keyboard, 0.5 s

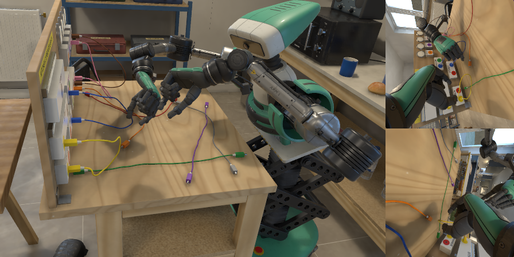R -125 486 884, -44 65 -61, 85 9 -52, 19, tips 15 23 124, 15 70 125, 7 44 74, -10 40 66, -21 39 60. L -31 389 765, -58 71 -41, 58 0 -82, 18, tips 15 -23 124, 15 -70 125, 6 -43 74, -10 -40 66, -21 -39 59. Base. Camera 569, 4 50 87, 100 -9 0

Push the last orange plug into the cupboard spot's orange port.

R> a20 f37 s16 k1 q8 l5 L> x1
